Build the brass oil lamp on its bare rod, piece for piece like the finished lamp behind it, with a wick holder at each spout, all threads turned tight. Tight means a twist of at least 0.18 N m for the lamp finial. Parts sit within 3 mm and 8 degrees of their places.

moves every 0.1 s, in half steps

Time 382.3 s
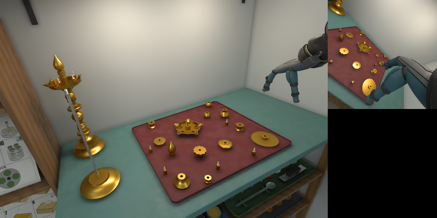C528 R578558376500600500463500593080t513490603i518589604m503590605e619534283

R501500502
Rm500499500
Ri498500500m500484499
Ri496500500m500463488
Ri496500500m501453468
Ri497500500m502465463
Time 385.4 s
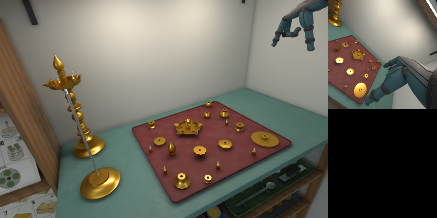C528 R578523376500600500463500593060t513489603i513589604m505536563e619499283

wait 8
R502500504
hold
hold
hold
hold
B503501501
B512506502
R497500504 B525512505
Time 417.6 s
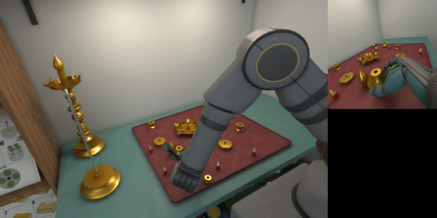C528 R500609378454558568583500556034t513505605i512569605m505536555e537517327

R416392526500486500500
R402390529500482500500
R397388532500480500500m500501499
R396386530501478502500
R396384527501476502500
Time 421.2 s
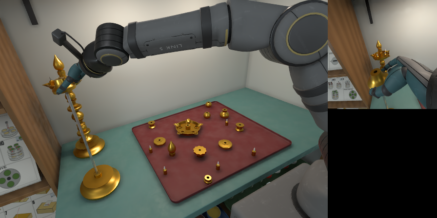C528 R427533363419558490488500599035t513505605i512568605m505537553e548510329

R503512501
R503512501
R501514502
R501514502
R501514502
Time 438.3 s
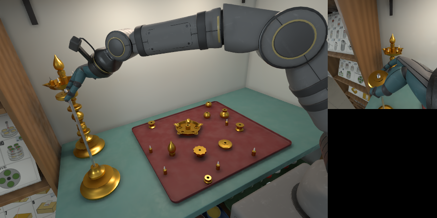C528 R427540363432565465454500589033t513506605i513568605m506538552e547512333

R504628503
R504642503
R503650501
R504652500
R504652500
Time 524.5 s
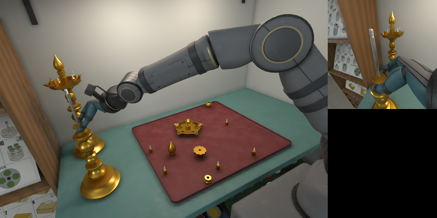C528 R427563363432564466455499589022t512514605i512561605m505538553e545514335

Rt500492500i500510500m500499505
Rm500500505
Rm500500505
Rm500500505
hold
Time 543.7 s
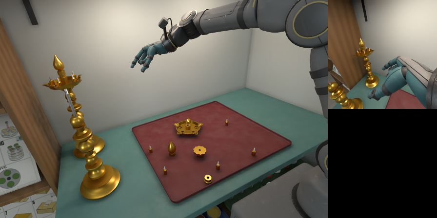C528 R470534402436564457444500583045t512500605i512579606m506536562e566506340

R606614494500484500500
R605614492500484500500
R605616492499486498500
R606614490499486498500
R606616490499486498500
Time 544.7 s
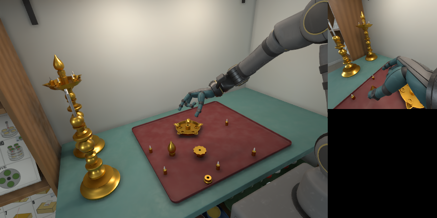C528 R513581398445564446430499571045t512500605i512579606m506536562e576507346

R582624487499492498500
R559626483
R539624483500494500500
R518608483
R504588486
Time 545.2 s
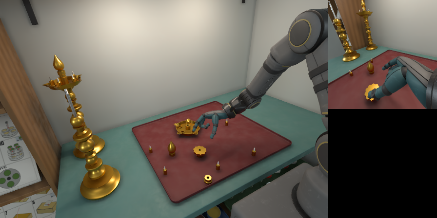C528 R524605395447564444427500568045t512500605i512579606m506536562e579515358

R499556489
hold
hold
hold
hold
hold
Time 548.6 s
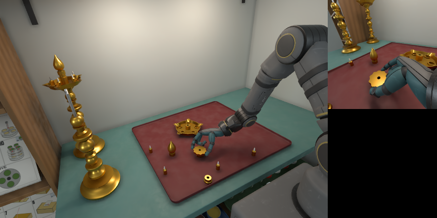C528 R520619389448564444427501568034t513507605i513571606m506537562e577522365

Rt500498500
Ri500497500
hold
Ri500500499
Rt500503500i500498500
Rt500508500i500494500m500500498
Rt501512499i501489499m500500497
R500496500t500510499
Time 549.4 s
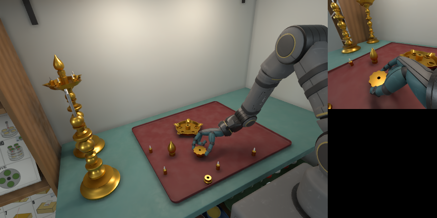C528 R520619389448564444427501568031t513508605i513567606m506537560e577522365

R500474500t500512499i501488498m500500497
R496444502
R484412504m500500497
R467390507500502500500t502512499
R441382509
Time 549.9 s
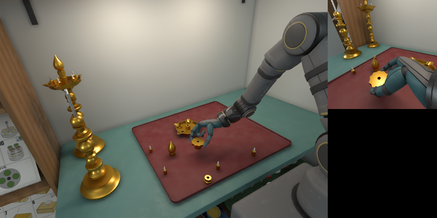C528 R517606390448564444427501569031t512508605i513567605m506537556e577516359

R420380512500504500500m500500498
R404382516
R395384517501506502500
R393384518501506502500m500500498
R392384516501506502500
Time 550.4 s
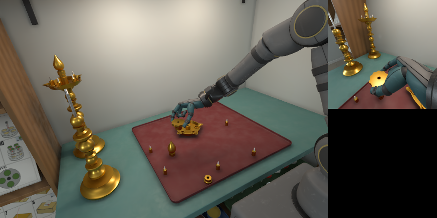C528 R499584393446565446429501571031t512508605i513567605m506537554e573508348

R393384513501506502500
R394384510500508500500
R393384504
R393384493499508503500
R394386481499508503500
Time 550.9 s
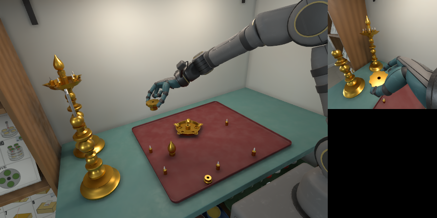C528 R478563394444565448432501573031t512508605i513567605m506537553e568507343

R396388468501510502500
R398390456501510502500
R400392443501510502500
R403394432501510502500
R407398423501510502500
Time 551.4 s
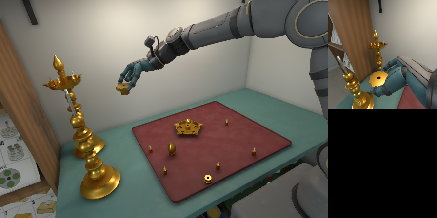C528 R458542385441565451437500577031t512508605i513567605m506537553e563506338

R409400418501510502500
R411404417499510503500
R409418422499510503500
R410436431498510501500
R411460442
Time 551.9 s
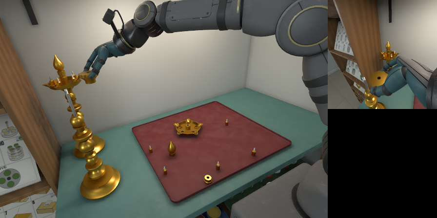C528 R440526370438564455441500581031t512508605i513567605m506537553e555507333

R411480451
R424500462
R442512473501502502500
R466512484
R484506493
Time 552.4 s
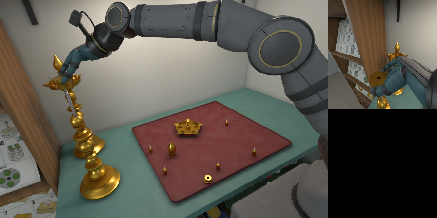C528 R427527364437565456443500582031t512508605i513567605m506537553e544514333

hold
hold
Rt503512499m500501499
hold
hold
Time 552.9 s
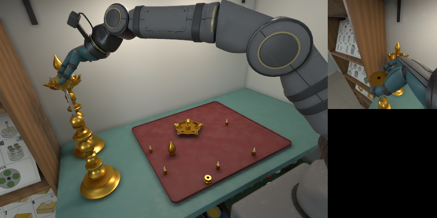C528 R426527363437564456443500582031t514508605i513567605m506538552e543514333

hold
R504498503
hold
hold
R504496503
Rt500512499
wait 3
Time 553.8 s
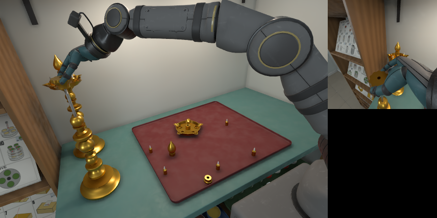C528 R427527364437564456443500582031t513508605i513567605m506538552e543514333

R503500501
R503504501
R503506501
R503506501
R503506501
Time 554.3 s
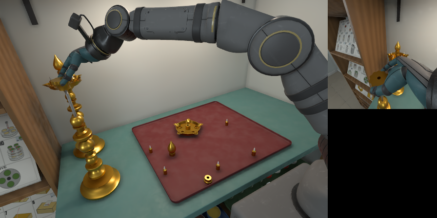C528 R427528363437564456443500582031t513508605i513567605m506538552e544514333

R503508501
R504510503
R502512504
R502512504
R503514501
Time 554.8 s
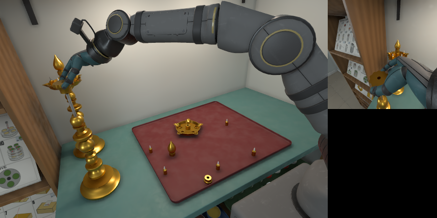C528 R427530364437564456443500582031t513508605i513567605m506538552e544514333

R503514501
R503514501
hold
hold
hold
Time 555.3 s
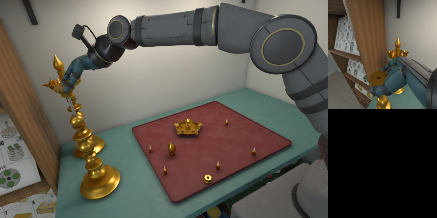C528 R427533363437564456443500582031t513508605i513567605m506538552e544513333

hold
hold
R503526501
R503554501
R503576501
R504580503
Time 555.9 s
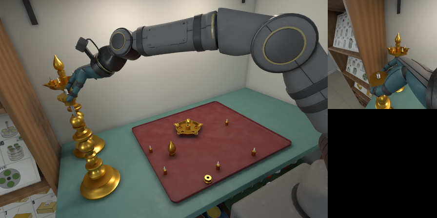C528 R426541363437564456443500582031t513508605i513567605m506538552e545513333

R504568503
R504552503
R504530503
R503514501
hold
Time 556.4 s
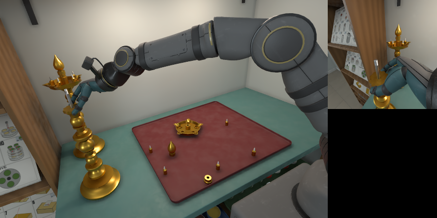C528 R427549364437564456443500582031t513508605i513567605m506538552e545513334

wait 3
R503500501t500509499i500491499
Rt500503500i500497500
Rt500499500i500501500
Rt500499500i500501500
Rt500498500i500501500
Rt500497500i500502500
Rt500495500i500506500m500500502
Rt500497500m500499505
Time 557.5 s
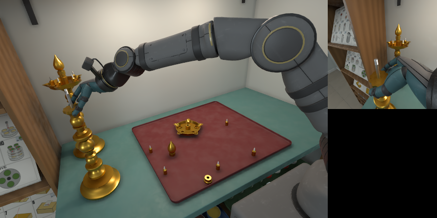C528 R427549363437564456443500582039t513504605i512573605m506538553e545513334

Rt500499500
Rm500500505
Rm500500505
hold
R505494504m500500503
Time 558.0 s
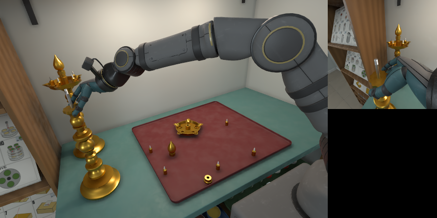C528 R427549363437564456443500582040t513503604i512575605m506537561e545513334

R516478512
R530462525
R550452545500504500500
R566458566500510500500
R578486587500522500500
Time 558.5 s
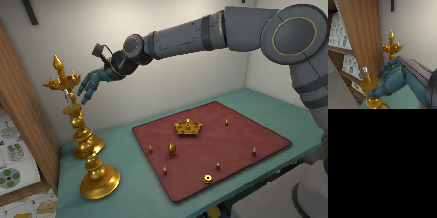C528 R434543370436564458445500584040t513503605i512575605m506537562e550511335

R582518599500532500500
R582542608500540500500
R581556610498542501500
R581562613500544500500
R582564612500544500500
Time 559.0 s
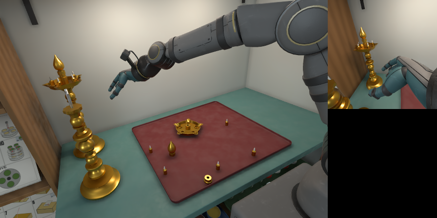C528 R447550389428564474466500594040t513503605i512575605m506537562e556507335

R585566609500544500500
R587566605500544500500
R592570597500542500500
R598574590500542500500
R603576580500542500500
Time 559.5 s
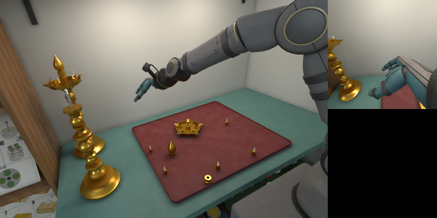C528 R466565411423564497496500600040t513503605i512575605m506537562e558507336

R609580573499542498500
R612582562499540498500
R617584554499540498500
R620584544500538500500
R621584534500538500500
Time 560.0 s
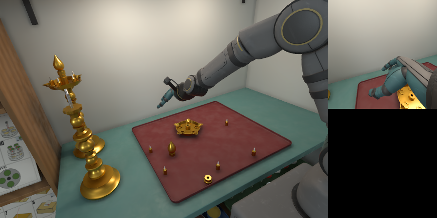C528 R488580422425564517522500597040t513503605i512575605m506537562e559507338

R624586526500538500500
R623586521500538500500
R624586518500538500500
R622586518500536500500
R605592520500532500500
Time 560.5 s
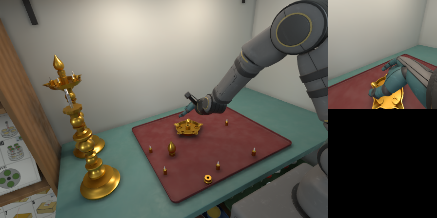C528 R511597426431564535546501589040t513503605i512575605m506537562e560509343

R584596520499526498500
R550590520499518498500
R521578518
R505552513
hold
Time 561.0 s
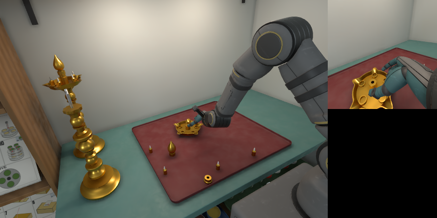C528 R519612430435564541554501584040t513503605i512575605m506537562e557516352

R499510503
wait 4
R500500500
hold
hold
R500500500
hold
hold
R490516508t499505500i500495500
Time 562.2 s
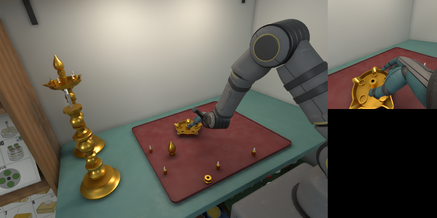C528 R519613430435564541554500584040t513503605i512575605m506537562e556517353

R480530513t499511500i500489500
R474540519502502499500t500511500i500489500
R474538519t500502500i500498500
R482528512t501506499i501493499m500500498
Rt500501500i500498500m499500500
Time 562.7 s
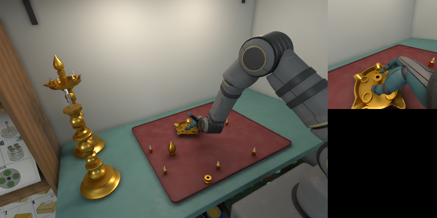C528 R515619433436564542555500584023t513514604i513563605m506537561e552523357

Rt500499500i500499500m500500501
R499500503t500503500i500497500m500500501
Rt500501500i500501500
Ri500501500
Rt500502500i500498500
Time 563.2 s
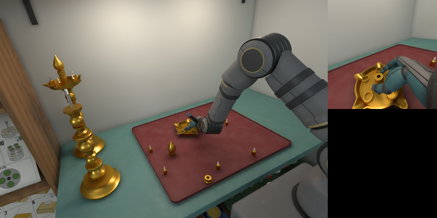C528 R514620433436564542555499584022t513515604i513563605m505537562e551524357

Rt500505500i500495500
hold
Rt500504500i500495500
Rt500504500i500495500
Rt500504500i500495500
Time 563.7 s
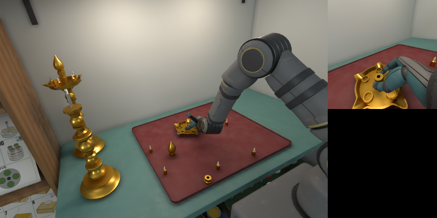C528 R514620433436564542555500584012t513521605i513555605m505537562e551524357

Rt500502500i500495500
Rt499500500i500499500
Rt500508498i501492498m500500499
Rt501517495i502485494m500500497
Rt502522492i503480491
R502498499m500500497
R502494499t503522493i504480492m500500497
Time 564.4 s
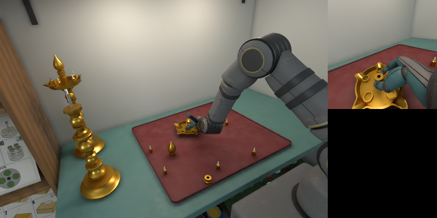C528 R514620433436564542555500584009t512523604i513552605m505537559e551524357

R502488499
R500484500m500500497
R501484502
R503488501
Rt506520493i496480491m500500498
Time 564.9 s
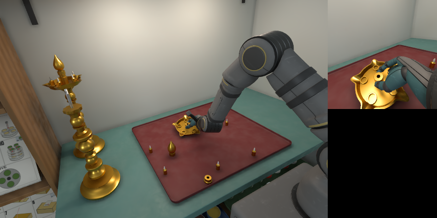C528 R514618433436564542555500583007t510525604i521552605m505537555e552523356

hold
Rt509520493m500500498
hold
R500494500t507525490i504478490m500501499
R500484500t504527489i504476489
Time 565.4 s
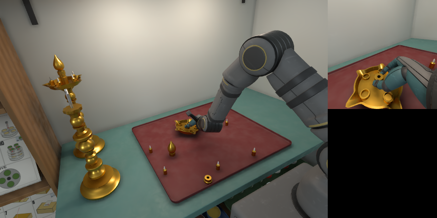C528 R514618433436564542555500584008t516524604i513552605m506538553e552523356

R500470500i505476489
R498450501
R491432500500498500500i505475489
R479408503501492502500
R465394503500484500500
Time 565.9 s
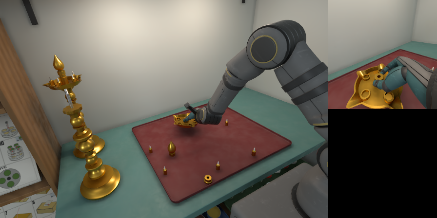C528 R512607433435564541553499585008t515524604i513552605m506538553e554518352

R448378506500476500500
R438368507498470501500
R429362507498464501500
R425358505500462500500
R422360495501462502500
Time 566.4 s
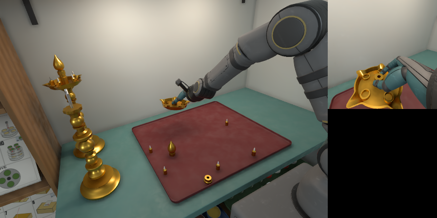C528 R499583434428564527535500594008t515524604i513552605m506538553e559510344

R421362484501462502500t502527489i505475488
R419366469501462502500
R419372453500462500500
R420380437500462500500
R419388424500462500500
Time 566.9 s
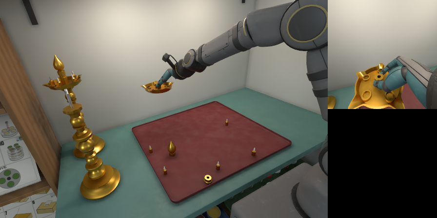C528 R483559426424564508510500599008t514524604i513552605m506538553e562506337

R421398411500462500500
R423406401500460500500
R423412394501460502500
R424416391501460502500
R423418389498462501500
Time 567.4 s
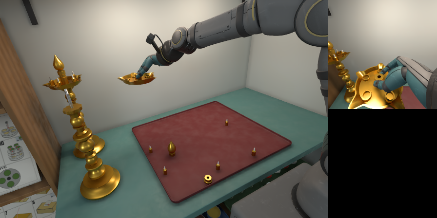C528 R467542407424564488484500599008t513524604i513552605m506538553e563504332

R425418388498462501500
R426418390498462501500
R427420392500462500500
R427430401500464500500
R427442410500466500500
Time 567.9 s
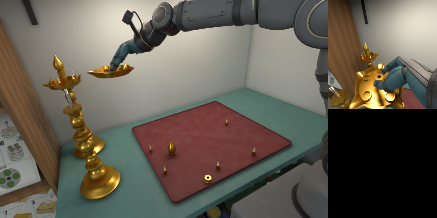C528 R452528386430565470461500592008t513524604i513552605m506538553e561504330

R426460420498470501500
R426474429499472503500
R425486434499476503500
R424492437501478502500
R424496441500484500500
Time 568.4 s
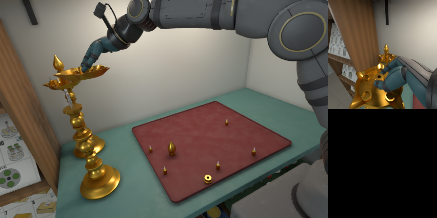C528 R437524371436565458445500584008t513524604i513552605m506538553e552509333

R430498443
R443506454
R458510466499498503500
R476510481
hold
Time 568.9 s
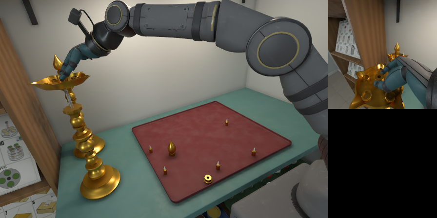C528 R427526364437564456443500582008t513524604i513552605m506538553e543514333

hold
hold
R504496500
hold
hold
